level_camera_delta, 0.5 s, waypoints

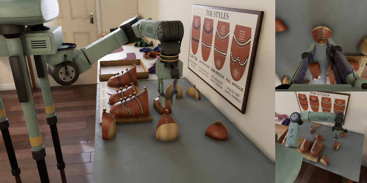R 104 359 767, 0 100 0, -99 0 -14, 26. Base. Camera 1312, -1 39 92, 100 1 0

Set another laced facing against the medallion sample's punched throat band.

R500533501500500500500 B500500500
